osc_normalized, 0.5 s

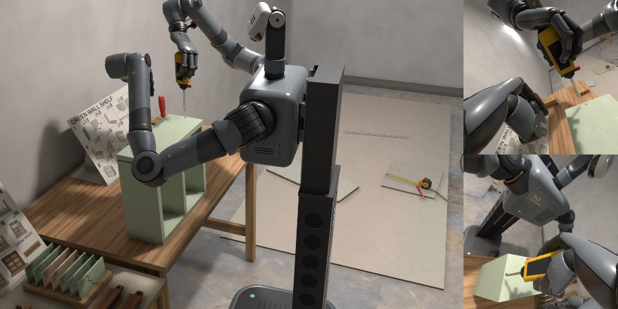R 394 -108 488, 18 19 -96, -79 61 -3, 38, tips 10 19 122, 26 69 124, 6 77 125, -14 65 121. L 496 -31 431, -6 -31 -95, -13 95 -30, 0, tips 23 -44 81, 23 -47 124, 6 -44 75, -13 -40 67. Base. Camera -254 1461 1092, 26 -84 -48, -96 -28 -1

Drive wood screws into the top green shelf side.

[-0.145, -0.568, -0.301, 0.012, -0.002, -0.408, 0.52, 0.000, 0.000, 0.000, 0.000, 0.000, 0.000, 0.000, 0.000, 0.000, 0.002, -0.018, -0.005, 0.000, 0.000, 0.000, 0.000, 0.000, 0.000, 1.00, 0.000, 0.000, 0.000, 0.000, 0.000, 0.000, 0.000, 0.000, 0.000, 0.000, 0.000, 0.000, 0.000, 0.000, 0.000]
